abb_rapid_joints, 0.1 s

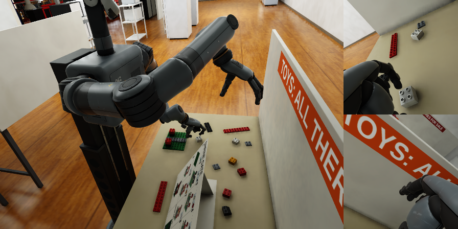R joints 94 42 -63 95 -113 91 -109, 537 51 1238, 0 0 -100, 100 0 0, 96, tips 17 -13 122, 29 106 123, 6 107 125, -18 107 121. L joints -27 57 -46 122 -24 -71 114, 286 304 801, 0 -1 -100, -70 -71 1, 27, tips 17 -17 107, 27 -76 109, 6 -44 74, -13 -40 66. Torso joints 766. Base. Camera 590 -631 1606, -36 76 -55, 92 37 -9
T_ROB_R: MoveAbsJ [94.0,41.9,-62.6,94.9,-113.5,90.7,-109.5], vmax, fine, tool0;
T_ROB_R: g_MoveTo 96.0;
T_ROB_R: Set_thumb [16.8,-12.7,121.9];
T_ROB_R: Set_index [29.1,106.0,123.5];
T_ROB_R: Set_middle [5.6,107.0,124.6];
T_ROB_R: Set_ring [-18.0,106.8,121.1];
T_ROB_L: MoveAbsJ [-27.2,57.1,-45.7,121.9,-23.7,-71.2,114.2], vmax, fine, tool0;
T_ROB_L: g_MoveTo 26.6;
T_ROB_L: Set_thumb [16.9,-16.6,107.2];
T_ROB_L: Set_index [26.6,-75.7,108.7];
T_ROB_L: Set_middle [5.6,-43.6,74.4];
T_ROB_L: Set_ring [-13.1,-40.1,66.3];
Set_torso [766.0];
Set_base [0.0,0.0,0.0];

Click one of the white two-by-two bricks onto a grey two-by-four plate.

T_ROB_R: MoveAbsJ [94.1,41.8,-62.6,94.8,-113.5,90.6,-109.5], vmax, fine, tool0;
T_ROB_L: MoveAbsJ [-26.3,56.9,-45.1,120.7,-22.6,-70.5,113.9], vmax, fine, tool0;
T_ROB_L: g_MoveTo 26.5;
T_ROB_L: Set_thumb [16.9,-16.7,107.2];
T_ROB_L: Set_index [26.2,-76.2,108.7];
T_ROB_L: Set_middle [5.6,-43.6,74.2];
T_ROB_L: Set_ring [-13.2,-40.6,66.6];
